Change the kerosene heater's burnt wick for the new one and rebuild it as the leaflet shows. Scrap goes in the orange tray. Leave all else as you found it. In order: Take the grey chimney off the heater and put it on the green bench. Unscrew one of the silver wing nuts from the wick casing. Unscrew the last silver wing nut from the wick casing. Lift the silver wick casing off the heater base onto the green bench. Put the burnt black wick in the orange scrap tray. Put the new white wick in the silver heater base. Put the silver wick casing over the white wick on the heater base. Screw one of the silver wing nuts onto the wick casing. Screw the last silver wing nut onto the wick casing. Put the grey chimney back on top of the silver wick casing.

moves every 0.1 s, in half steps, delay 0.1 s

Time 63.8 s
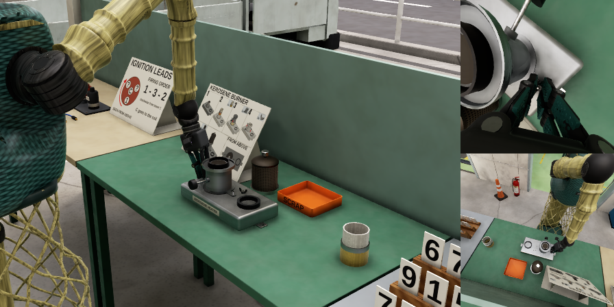C522 R477705725526595483414531540012e460533705

R498500499473398518500
R501500498472398520500
R501500498471398517500e540512471
R500500500471400517500
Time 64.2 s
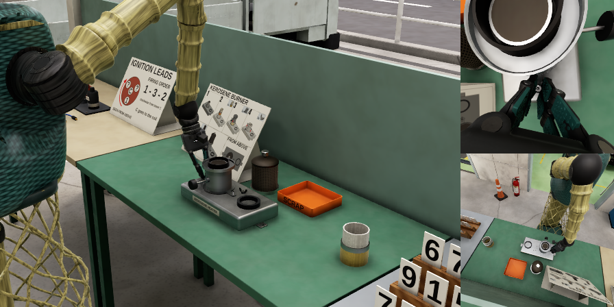C522 R477705725526595483409518463012e470536698

R499500502473402518500
R500500500473402518500e526510481
R500500500473402516500
R500500500475402517500e520508484
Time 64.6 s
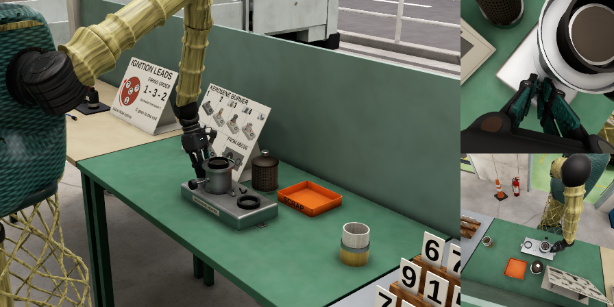C522 R477705725526595483467492406012e477539692

R497500501473402518500
R498500499473402518500e520510484
R498500499473402516500
R500500500473402516500e517510487
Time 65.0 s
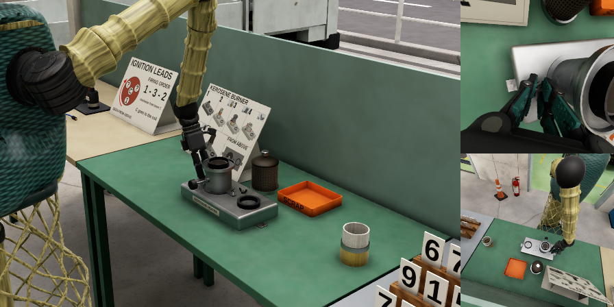C522 R477705725526595483530475408012e480540690

R500498500473404518500
R500498500473404518500
R500500500473402516500e511508491
R500500500473402516500
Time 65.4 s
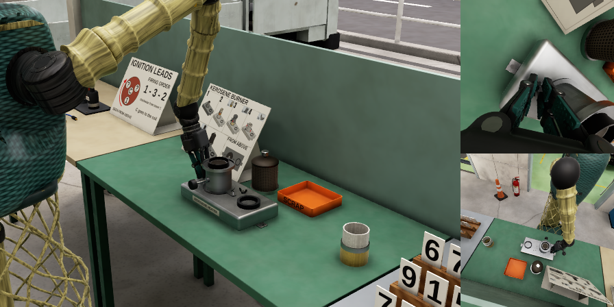C522 R477705725526595483585469458012e483542688

R501498498473402518500
R498494499475412517500e508500490
R495482502
R492472506500494500500
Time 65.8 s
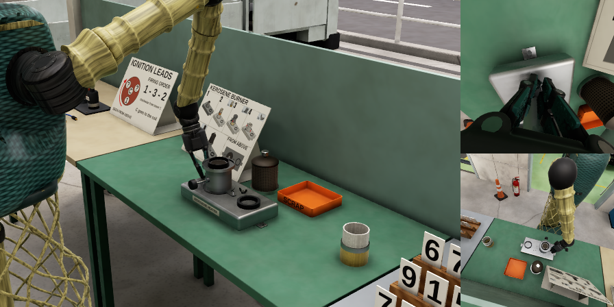C522 R477704725526595483592481533012e485542685

R492478506503508499500
R495492502
hold
hold
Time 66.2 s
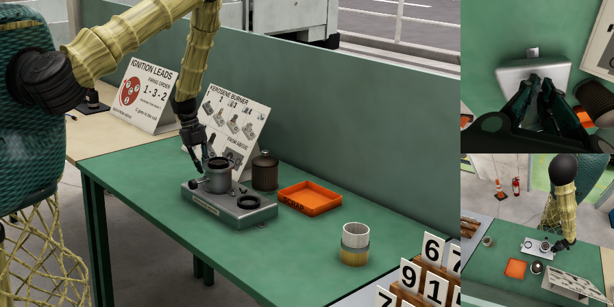C522 R475700726526595483593480530012e484539684

R500500500511540493500e497500503
R498498499522580484500e491496507
R497498501526596481500
R499500502527596484500e488494511
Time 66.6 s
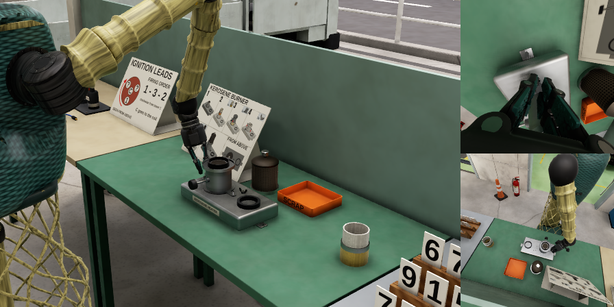C522 R476701726526595483596472492012e483539686

R500500500527596484500
R501500498527596484500e485492512
R498500499527598482500
R497498501527598482500e480490514
